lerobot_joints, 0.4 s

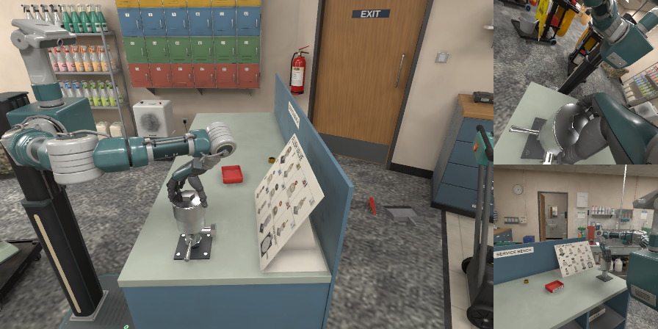R joints 103 40 -105 67 128 -114 -132, 525 -237 183, 0 0 -100, -96 29 0, 87, tips 17 -5 125, 21 97 125, 4 97 125, -12 91 122, -27 93 108. Torso joints 693. Base. Camera 701 -906 648, -1 89 -46, 100 0 -1
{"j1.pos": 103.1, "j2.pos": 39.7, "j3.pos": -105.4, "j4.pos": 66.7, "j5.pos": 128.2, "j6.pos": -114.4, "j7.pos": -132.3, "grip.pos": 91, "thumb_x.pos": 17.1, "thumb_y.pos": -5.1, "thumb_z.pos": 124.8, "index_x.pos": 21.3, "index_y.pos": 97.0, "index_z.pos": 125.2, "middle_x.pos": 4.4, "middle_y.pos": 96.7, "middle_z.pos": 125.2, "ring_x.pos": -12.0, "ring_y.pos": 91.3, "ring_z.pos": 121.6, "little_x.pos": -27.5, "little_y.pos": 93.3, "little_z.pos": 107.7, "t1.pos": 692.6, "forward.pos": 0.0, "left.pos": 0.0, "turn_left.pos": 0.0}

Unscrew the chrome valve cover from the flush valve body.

{"j1.pos": 109.5, "j2.pos": 35.0, "j3.pos": -117.3, "j4.pos": 68.2, "j5.pos": 127.4, "j6.pos": -115.0, "j7.pos": -150.3, "grip.pos": 77, "thumb_x.pos": 16.8, "thumb_y.pos": -4.0, "thumb_z.pos": 124.7, "index_x.pos": 21.4, "index_y.pos": 96.7, "index_z.pos": 125.2, "middle_x.pos": 4.4, "middle_y.pos": 96.7, "middle_z.pos": 125.2, "ring_x.pos": -12.5, "ring_y.pos": 91.6, "ring_z.pos": 121.5, "little_x.pos": -27.4, "little_y.pos": 93.3, "little_z.pos": 108.0, "t1.pos": 692.6, "forward.pos": 0.0, "left.pos": 0.0, "turn_left.pos": 0.0}
